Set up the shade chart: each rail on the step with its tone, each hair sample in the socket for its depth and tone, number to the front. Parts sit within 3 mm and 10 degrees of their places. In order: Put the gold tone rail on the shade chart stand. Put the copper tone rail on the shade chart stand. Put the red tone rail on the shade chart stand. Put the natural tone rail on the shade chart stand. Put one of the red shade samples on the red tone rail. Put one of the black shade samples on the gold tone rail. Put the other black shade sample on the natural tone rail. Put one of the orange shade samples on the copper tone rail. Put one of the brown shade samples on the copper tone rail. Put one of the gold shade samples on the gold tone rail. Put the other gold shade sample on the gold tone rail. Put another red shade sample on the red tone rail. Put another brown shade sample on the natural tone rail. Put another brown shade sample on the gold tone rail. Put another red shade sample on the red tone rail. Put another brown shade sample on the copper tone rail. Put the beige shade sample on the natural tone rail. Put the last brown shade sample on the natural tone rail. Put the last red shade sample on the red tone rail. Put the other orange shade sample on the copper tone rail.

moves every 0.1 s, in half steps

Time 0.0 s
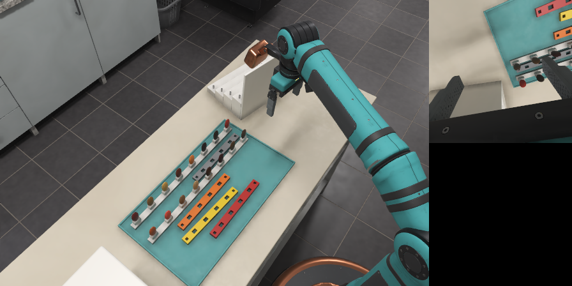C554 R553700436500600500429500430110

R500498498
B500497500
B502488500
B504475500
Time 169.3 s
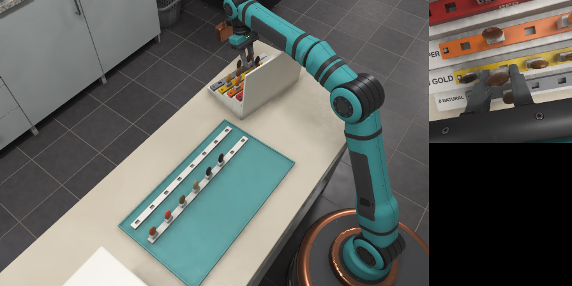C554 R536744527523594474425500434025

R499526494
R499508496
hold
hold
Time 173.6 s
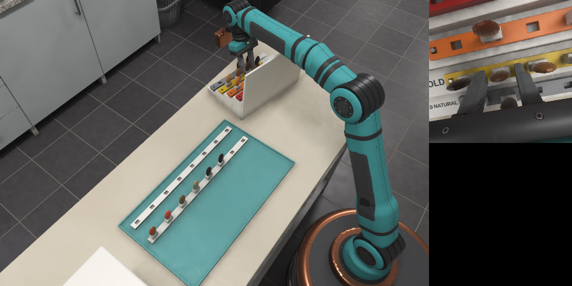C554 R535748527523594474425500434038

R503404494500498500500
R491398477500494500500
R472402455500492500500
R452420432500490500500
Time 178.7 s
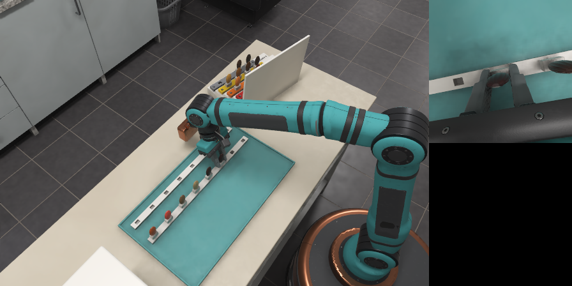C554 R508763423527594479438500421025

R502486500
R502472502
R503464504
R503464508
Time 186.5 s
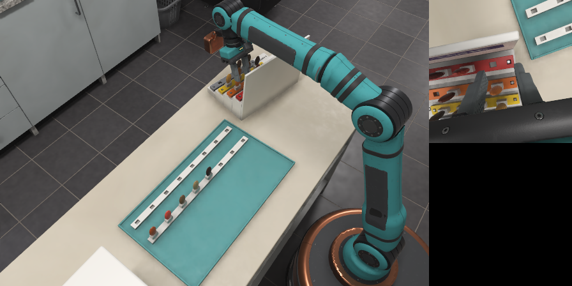C554 R524724486524594476428501431038

R427518407
R434522402498496500500
R439524397498496500500
R447528394500494500500
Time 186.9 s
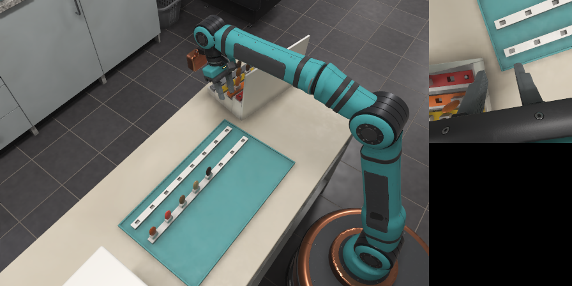C554 R511729468525594476430500429038

R455528393500494502500
R463528390500494502500
R469530389498494502500
R474534386498494500500
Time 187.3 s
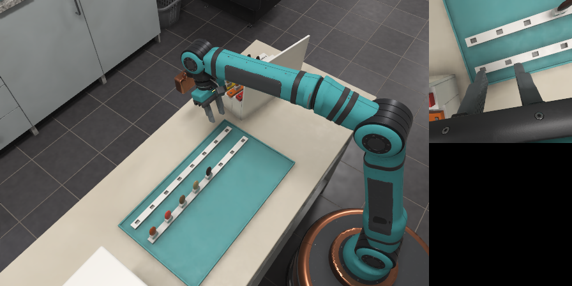C554 R503735448525594478433501426038

R481534388498494500500
R482534387500494500500
R483532389500494502500
R483532393
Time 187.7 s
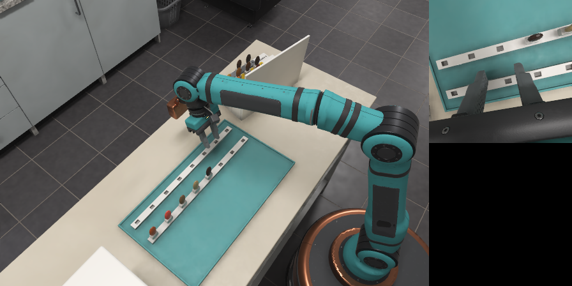C554 R499742427527594479436501423038

R487528403498496502500
R490522425498496500500
R495516446
R498508472
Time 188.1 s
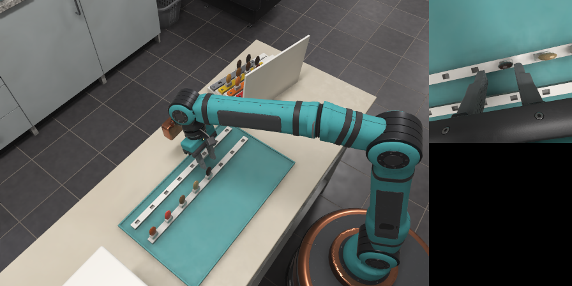C554 R497747412527594479438501421038

hold
hold
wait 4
R504496501
hold
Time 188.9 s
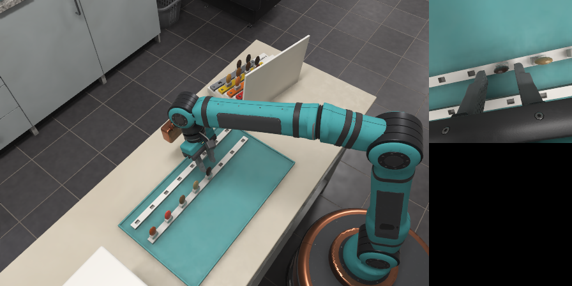C554 R497747410527594479438500422038

hold
hold
R504522499
R506548497
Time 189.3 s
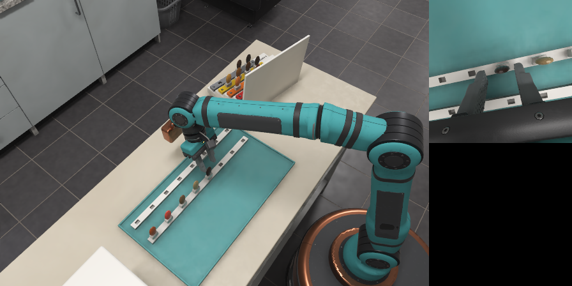C554 R497748410527594479438500422038

R506566497
R504564499
R502552500
R502540500
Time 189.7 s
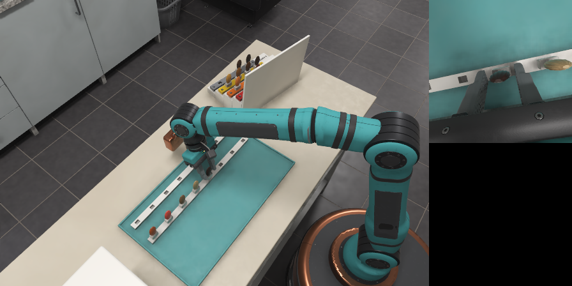C554 R498761410527594479438500422038

R502520500
hold
hold
R504498499500500502481
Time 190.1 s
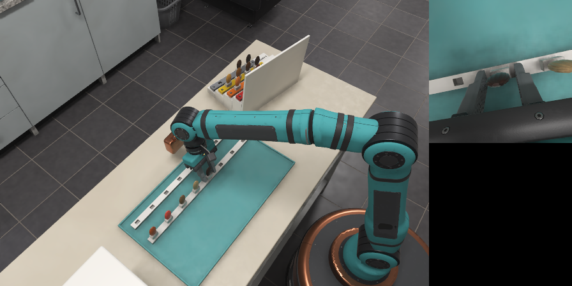C554 R498764410527594479438500422038

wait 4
R502496500500500500492
hold
hold
hold
R502484500
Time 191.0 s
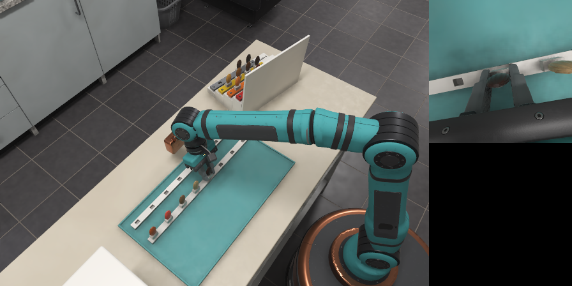C554 R498764410527594479438500422025

R502470502
R505462503
R507460509
R514458528
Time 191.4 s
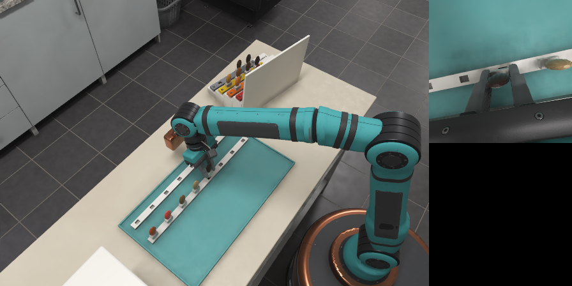C554 R498758411527594479438500422025

R523450551
R529444577500502500500
R531438595
R529438605502504500500
